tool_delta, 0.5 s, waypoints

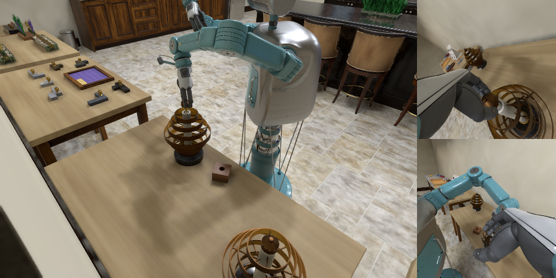R -12 288 1162, 55 82 -17, -28 0 -96, 46, tips 15 16 125, 21 77 126, 4 77 126. L -92 490 881, 0 100 0, -32 0 95, 32, tips 15 -22 124, 20 -69 125, 4 -70 125. Base. Camera 1542, 0 61 79, 100 -1 0

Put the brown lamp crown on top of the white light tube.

R500500500500500500501t500500500i500500500m500500500 L500497522498501500485t501480495i499513497m501507498 B500500500
